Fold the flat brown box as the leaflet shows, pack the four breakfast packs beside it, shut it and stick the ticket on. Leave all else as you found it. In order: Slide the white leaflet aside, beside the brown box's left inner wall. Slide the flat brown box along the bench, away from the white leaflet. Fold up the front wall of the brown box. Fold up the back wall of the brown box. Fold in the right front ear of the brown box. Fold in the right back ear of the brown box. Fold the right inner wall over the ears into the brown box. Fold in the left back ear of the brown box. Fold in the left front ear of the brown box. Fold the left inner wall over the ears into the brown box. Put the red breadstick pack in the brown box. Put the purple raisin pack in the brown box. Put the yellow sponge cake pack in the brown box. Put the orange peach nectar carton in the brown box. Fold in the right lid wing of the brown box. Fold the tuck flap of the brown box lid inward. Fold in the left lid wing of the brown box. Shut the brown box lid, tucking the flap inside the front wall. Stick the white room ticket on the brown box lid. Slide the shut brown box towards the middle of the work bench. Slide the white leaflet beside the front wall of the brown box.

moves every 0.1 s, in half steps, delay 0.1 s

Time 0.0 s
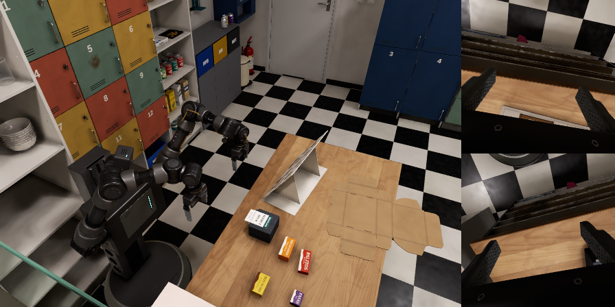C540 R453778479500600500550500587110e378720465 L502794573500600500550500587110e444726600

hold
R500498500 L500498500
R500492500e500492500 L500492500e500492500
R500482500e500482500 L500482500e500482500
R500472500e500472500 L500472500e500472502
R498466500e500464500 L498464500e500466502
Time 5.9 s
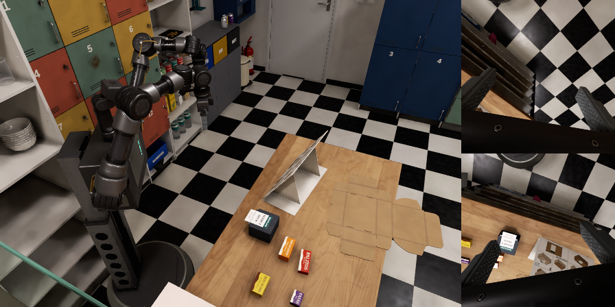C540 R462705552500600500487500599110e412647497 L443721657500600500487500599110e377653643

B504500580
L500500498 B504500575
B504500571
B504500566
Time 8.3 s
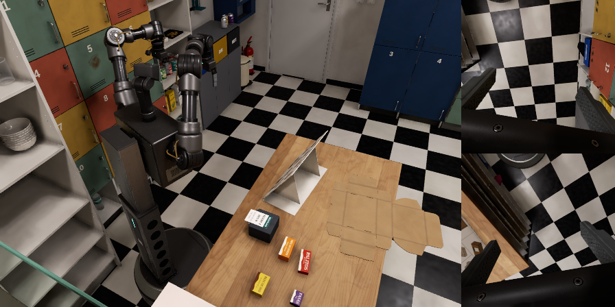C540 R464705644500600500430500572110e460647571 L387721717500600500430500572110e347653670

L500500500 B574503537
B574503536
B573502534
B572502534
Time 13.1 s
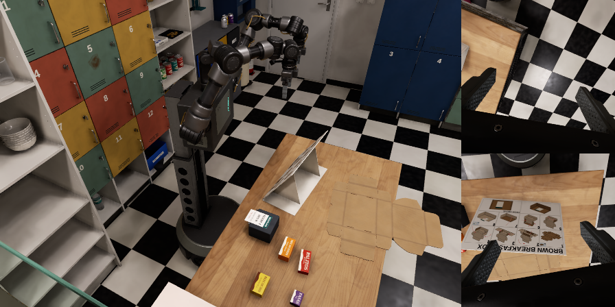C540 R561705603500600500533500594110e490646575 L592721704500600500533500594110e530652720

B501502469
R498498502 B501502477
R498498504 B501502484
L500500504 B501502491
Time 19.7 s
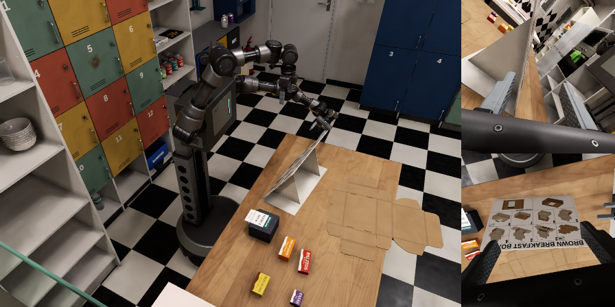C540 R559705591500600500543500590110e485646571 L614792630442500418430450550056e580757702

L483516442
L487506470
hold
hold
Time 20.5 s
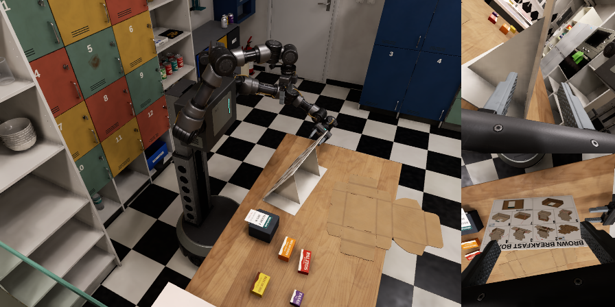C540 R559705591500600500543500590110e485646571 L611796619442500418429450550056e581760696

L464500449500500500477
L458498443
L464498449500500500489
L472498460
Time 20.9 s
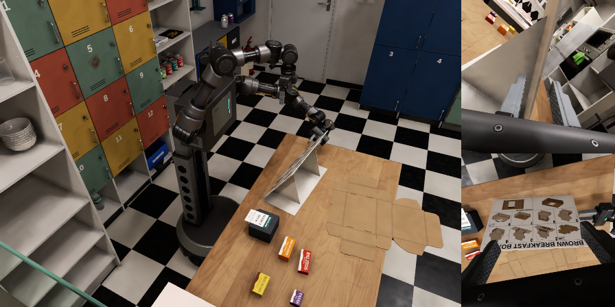C540 R559705591500600500543500590110e485646571 L604796610442499418430450550028e581760696

L483500476
L491500489
hold
hold
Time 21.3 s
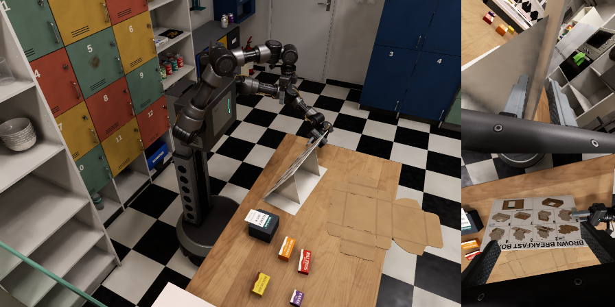C540 R559705591500600500543500590110e485646571 L601796605442499418430450550028e581760696

L500500502500500498481
hold
hold
hold
hold
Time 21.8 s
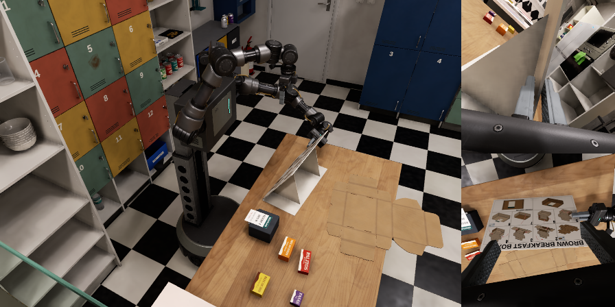C540 R559705591500600500543500590110e485646571 L601796606442500418429450550008e581759696

hold
L500498498500500500492
hold
hold
L498500500
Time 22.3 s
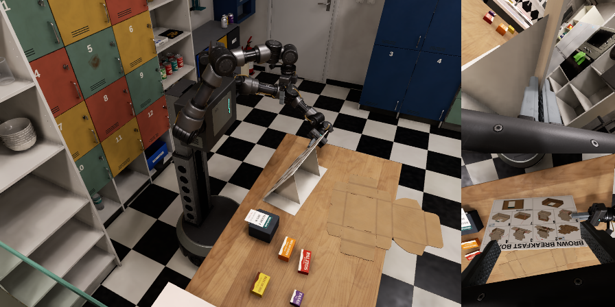C540 R559705591500600500543500590110e485646571 L601796605442500419429450550003e581759696

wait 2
L500498500500500500500
hold
L500496500
hold
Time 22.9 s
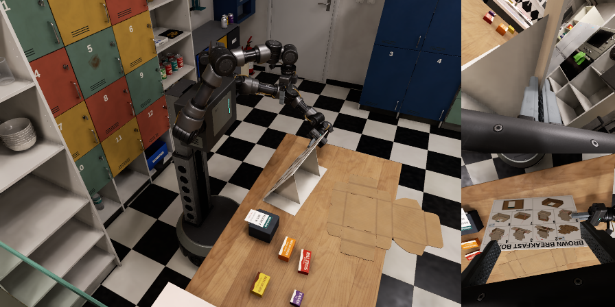C540 R559705591500600500543500590110e485646571 L601796605442500418429450550003e581759696

hold
hold
B500500501
B502500511
B504500528
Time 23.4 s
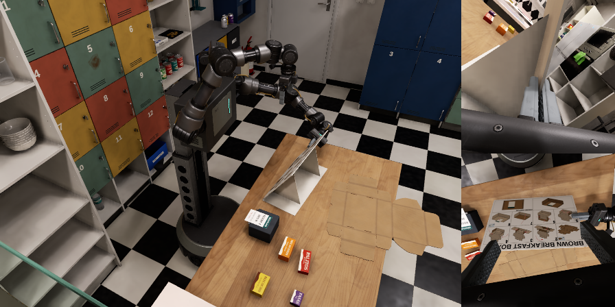C540 R559705591500600500543500590110e485646572 L601795606442500418429450550003e581759697

B507500546
R503500506 L503500506 B509500558
R503500508 B509501562
L500498504498498502500 B508500557
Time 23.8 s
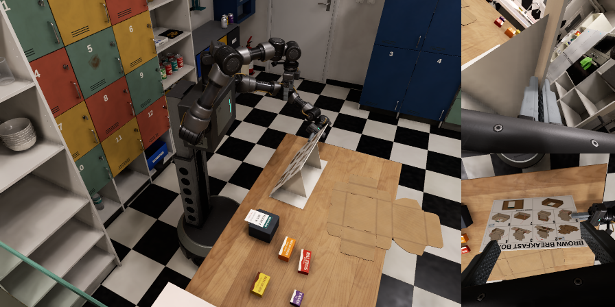C540 R566705605500600500530500595110e497647577 L606795626454501411423450539003e571759715

B506500544
B504500526
R495498491 L497496492496502502500
hold
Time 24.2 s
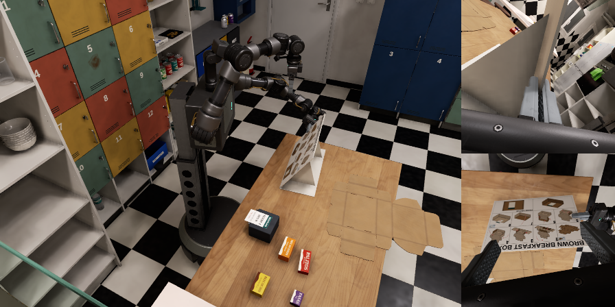C540 R569705618500600500520500598110e502647580 L606795643465501406419450530003e564758725

hold
L500496500
hold
hold
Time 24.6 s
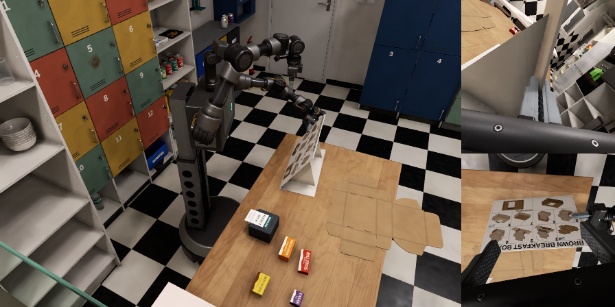C540 R569705617500600500520500598110e502646580 L607795642464501407419450531003e565759725

hold
L498498498496500502500
hold
hold
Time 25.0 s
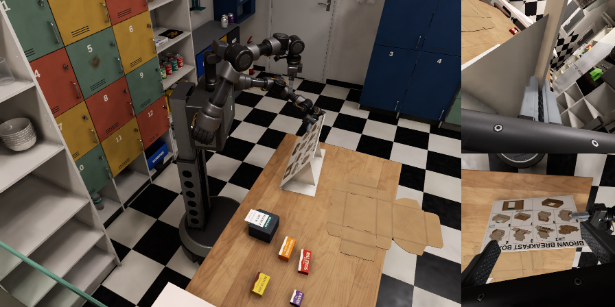C540 R569705617500600500520500598110e502646580 L607795642464501407419450531003e565759725

L501498528498494500500
L501496559498490500500
L502496589498484500500
L500496603498480500500
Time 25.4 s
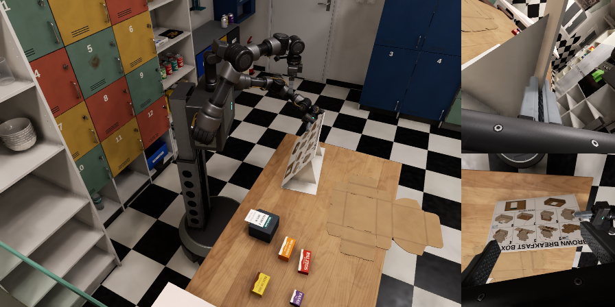C540 R569705617500600500520500598110e502646580 L607796647468501405418450528003e562758729

L501498613498476502500
L501498611498476502500
L499498597498474500500
L498498582498472500500
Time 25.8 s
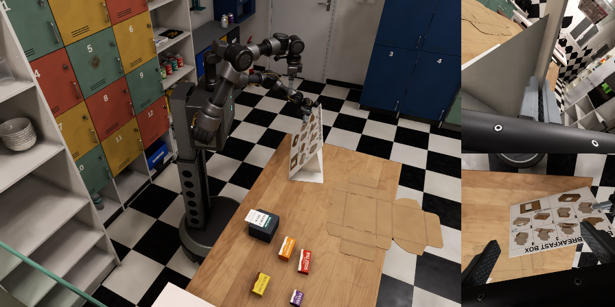C540 R569705617500600500520500598110e502646580 L607795672485501401414450512003e548757748

L496498564498470502500
L496498548498470502500
L496498532498470500500
L497498522498470500500
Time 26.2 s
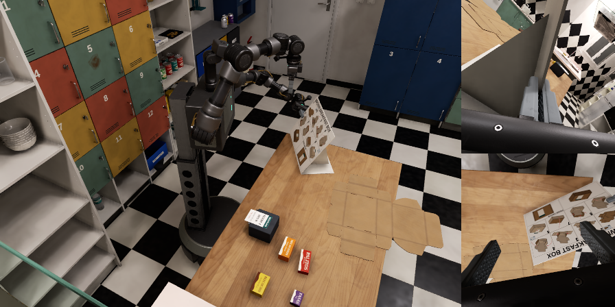C540 R569705617500600500520500598110e502646580 L606795684507501400414449494003e536757758

L495498509498470500500
L494500501498470500500
L495498493500472502500
L493498489500472502500
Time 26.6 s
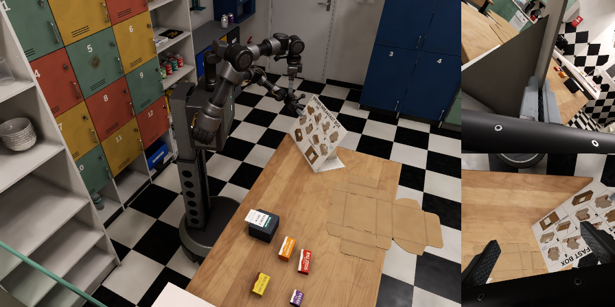C540 R569705617500600500520500598110e502646580 L605795686527500404417450477003e528756763

L492498481500472502500
L493500477500470500500
L493500473500472500500
L493500471500472502500
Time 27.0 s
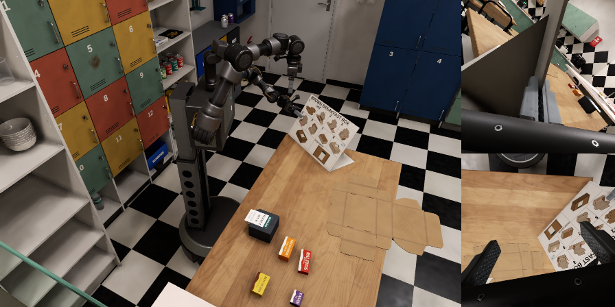C540 R569705617500600500520500598110e502646580 L604795682550501413425450457003e522755766

L494500465500472502500
L494500463500472502500
L495500461500472502500
L497500459500472502500
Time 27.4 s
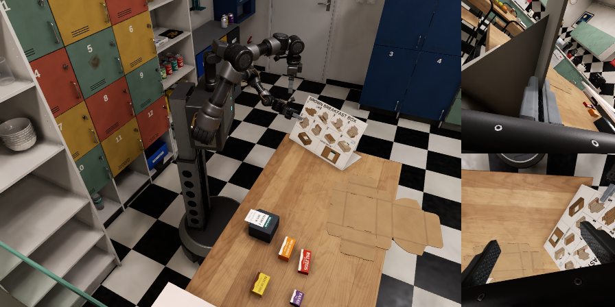C540 R569705617500600500520500598110e502646580 L603795675567501426436449442003e522760765

L497500455500470502500e515546472
L497500453500472502500
L499500460500478502500
L499500472500486502500
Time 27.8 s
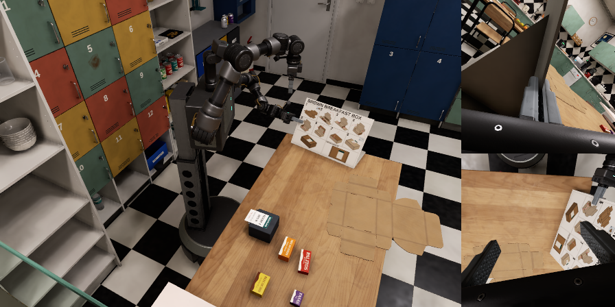C540 R569705617500600500520500598110e502647580 L603795667580501440449449431003e524768760

hold
L500500496
L502502500502500502500
L500502500
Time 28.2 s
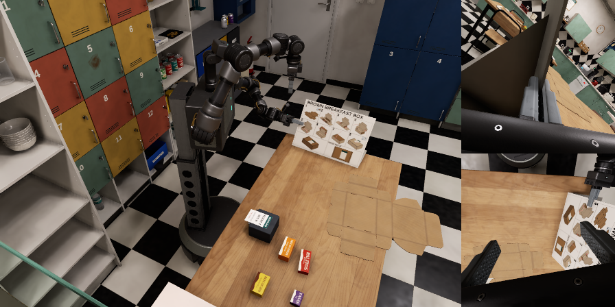C540 R569705617500600500520500598110e502646580 L603795664584501445453449428003e525773757

hold
L511500493
L530500483502498504500
L552500472
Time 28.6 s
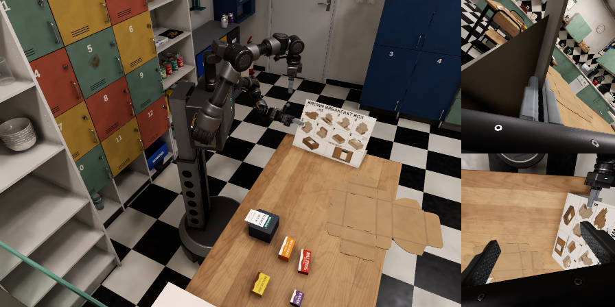C540 R569705617500600500520500598110e502646580 L606795662584501446453450427003e527774755

L569502462502498502500
L580502455
L582500453
R502512480500512498494 L584498456
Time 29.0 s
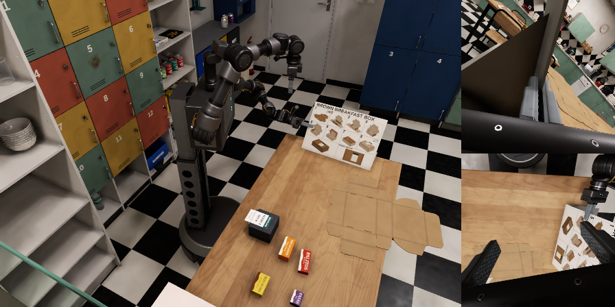C540 R569705617500600500520500598110e502646580 L619796655584502446454450427003e533777749

R507530444499532494500 L586496456500500500500e555506442
R512546415497546492487 L588498458500502500500e553502442
R514552403499552490500 L592496459500506498500e553498440
R513554405499552490481 L599496461498510498500e554494438
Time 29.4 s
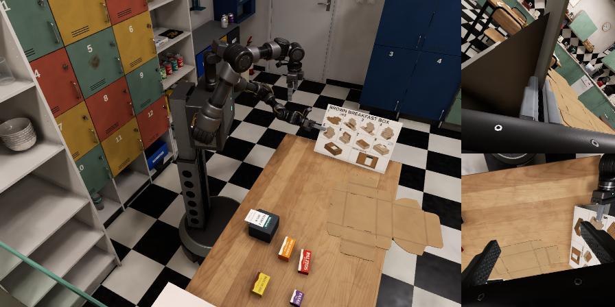C540 R571711606504600498542500591110e502645574 L637796647583504445454450427003e544778738

R513552409499552488500e522504418 L606494468498514498500e558486432
R512550413499552488485e533514409 L610496477498518498500e559482424
R512548415501550488500e538522402 L611496481498522498500e561478413
R512548415501546490493e535528408 L603496482500522498500e560476400
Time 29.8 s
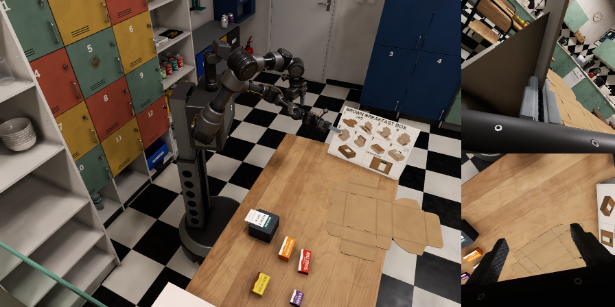C540 R574724585512599496575493566085e508646552 L662796641574503433443449435003e559774720

R510548413503548490500 L580498485500516498500e552480401
R511550409503550488494 L556500490498512496511
R511550409504552486500 L529500497
R511550409506552487494 L505500505498500498531
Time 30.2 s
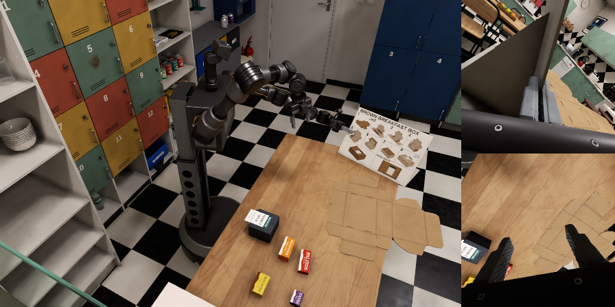C540 R577733569517598494590487541072e512651539 L674796639566503425436450442007e567770706

R513552409508552487500e515544411 L488502517
R515552411508550485493e512548413 L474500531500498498516
R513552409508550485500 L456500551
R513550409508550485494e501548426 L438498567502498500496
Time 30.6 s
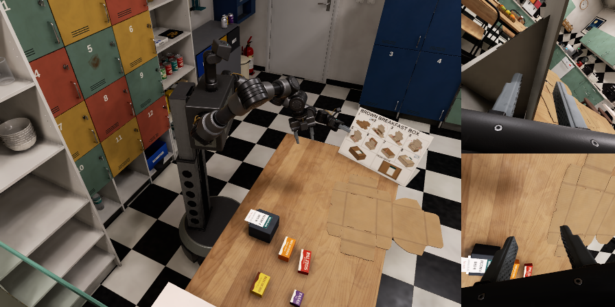C540 R580743550524597492597476505059e515659522 L671796643567502426436450441044e566771709

R511550411510550485500e501556422 L423492573511496505500
R510550413510550485494e500566417 L418490547519494508491
R513552409512550483500e493562423 L425494487523494509500
R513554405514550484494 L434506428525494511495
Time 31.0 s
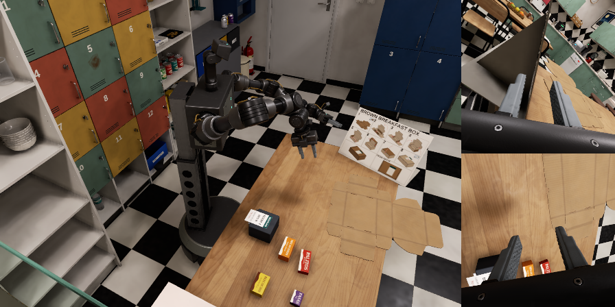C540 R583755530532594489587466465047e515673502 L653795653570513430441454433035e555766735

R516554403514548484500 L448506395525494509500
R515554405514548484493 L454510392527494509496
R515552409514548482500e479568439 L456510396525494511500
R513550411516548482494e477580437 L456508398525492511495
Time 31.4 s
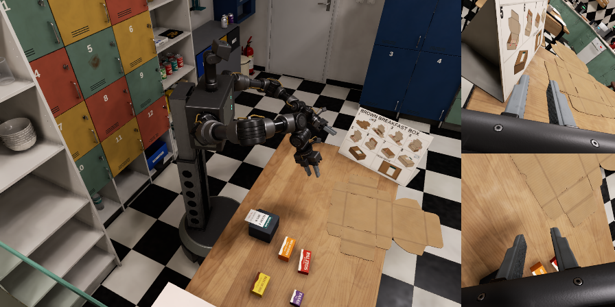C540 R587766510538591486565463434034e511685489 L644796631571530437448463423026e560765728

R515552411516546482500e477578443 L456510396525492509500
R517556409518548482494e479568455 L456508392525492509496
R520562414518546480500e478560463 L458508394525492511500
R523566422518546480493 L458510398525492511495
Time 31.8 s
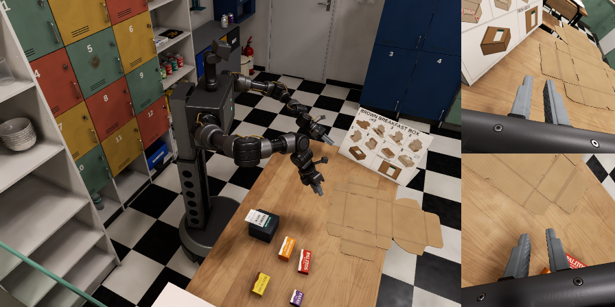C540 R591778492544588484534467412022e507700479 L635799610572545447455473415017e568764711

R529570429520546480500 L460510399525492511500
R533574440520544480494 L470514398525492511497
R540580450522544481500 L492524398525492511500
R547586461523544479500 L518534403525492509500
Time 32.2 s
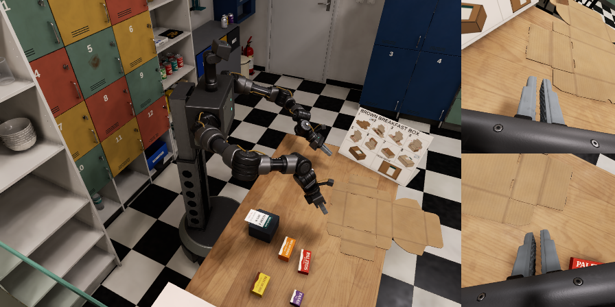C540 R597793479550585482500479402008e507713476 L630802589571559460461486409007e573763683

R551586474523542479500 L547544425525492511500
R550582484522540481491 L567548446523494511493
R541564491518532482500 L567542466519494508500
R531546496514522486500 L549528480513496506500
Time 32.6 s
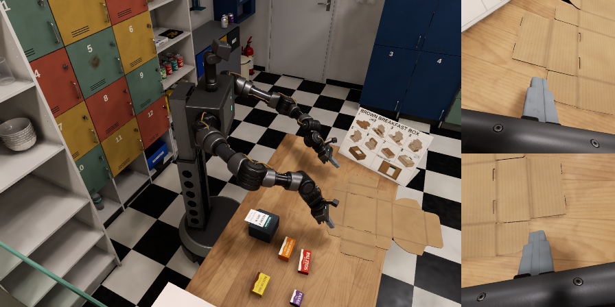C540 R607810474555581480471496404000e513726478 L641811576568569474466498406000e571757655

R516522502507510493500 L525514493
R506506503
R502498504500500498500 L503500504
R502498504
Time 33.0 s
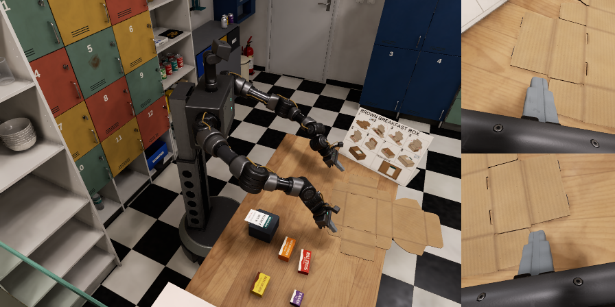C540 R609813474557580480466500406000e514729479 L644813575567571477467500406000e569755649

hold
R500524500 L501526492500500498500
R500566502500502500500e518534514 L502566482500502496500
R500578504 L500578480
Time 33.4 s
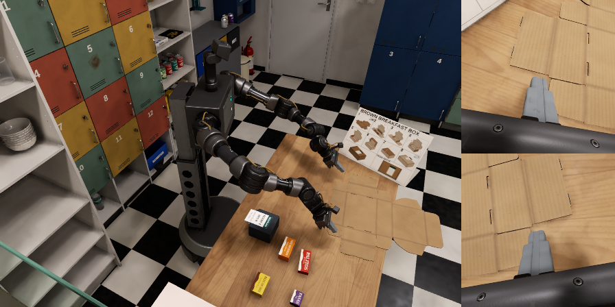C540 R609818474557580479466500406000e515732480 L645818574567570476466501406000e567758646

R502556504 L501554488498502498500
R502526502 L500526496
R498512504 L498514502
R500506504 L498508502
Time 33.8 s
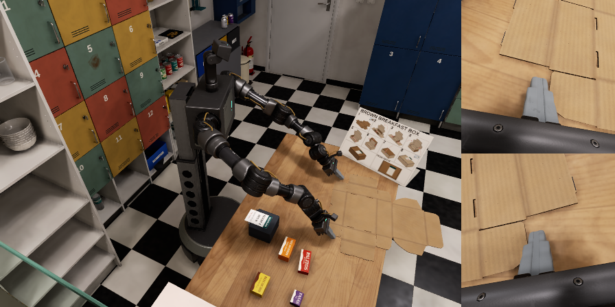C540 R609827475557580479465500406000e517737481 L645826572568569475465500406000e563761642

R500508502 L500508502
hold
hold
R500502498
R500504498
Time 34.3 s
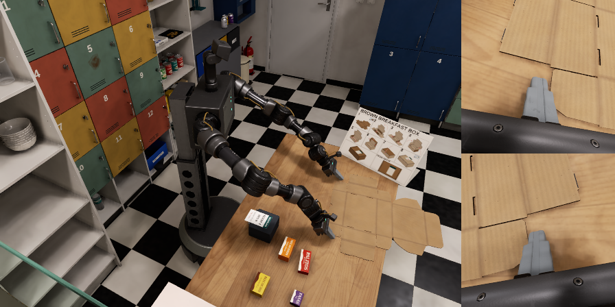C540 R609828475557580479466500406000e517738482 L645827572568569475465500406000e563762641

R500508498
hold
hold
L500506498
L500508498
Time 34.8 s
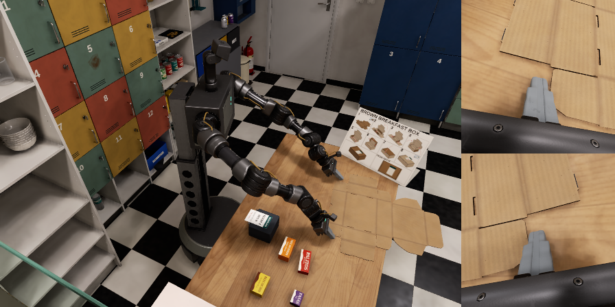C540 R609828475557579479466500406000e517738482 L645827572568569475466500406000e563762641

hold
hold
R500504500 L500504498
R502500502 L500500496
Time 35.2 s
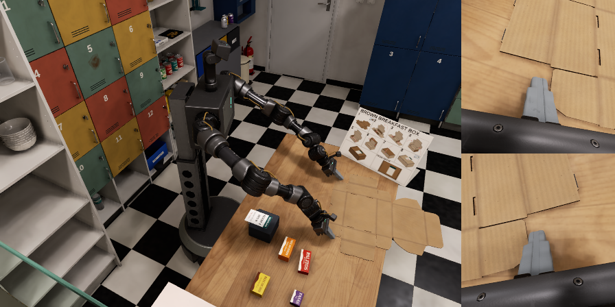C540 R609828475557579479466500406000e517738482 L645827572568569475466500406000e562762641

R503498506 L499498492
R505498511 L497498490
R503498508 L497498490
R503498508 L497498492
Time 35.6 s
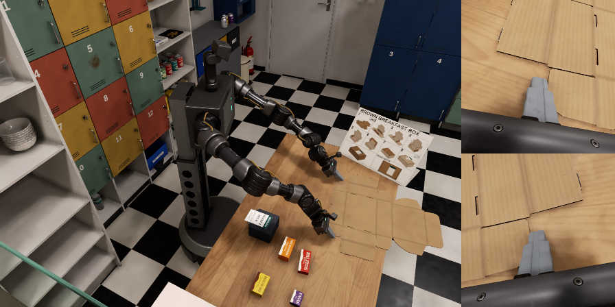C540 R609828477557580479465500406000e518738482 L644827571568569475466500406000e562761639

hold
hold
hold
R488500515502500504500 L484500512
R476500529503498508500 L469500526500498502500
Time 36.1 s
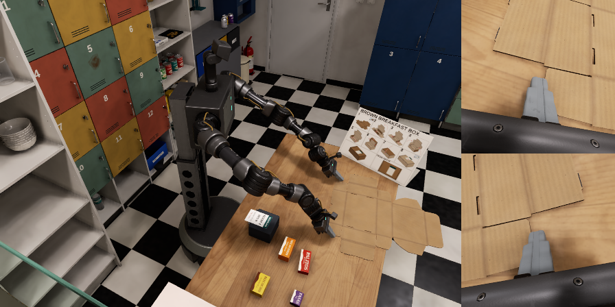C540 R609827477557580479465500406000e518737482 L644827570568569476466501406000e563762641

R462500546505496513500 L450502544501498508500
R455500555507496513500 L443502554505498513500
R451500559506496515500 L437502557506498517500
R449502558506496515500 L437500557506498519500
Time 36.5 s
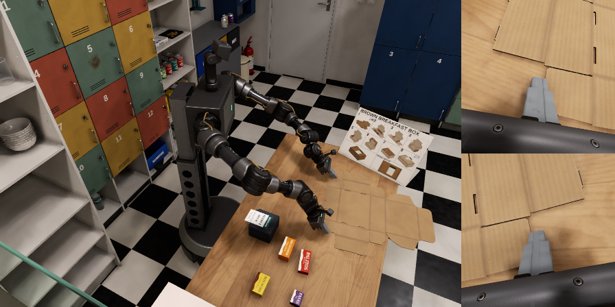C540 R603828484551584482467500406000e517735481 L636827578565572478467501406000e567765654

R449502558506496515500e504482502 L437500557506498521500
R451500559506496517500e504480500 L439502557506496521500
R451500559508496517500 L439502557506496519500
R451500559508496515500 L439504557506498519500
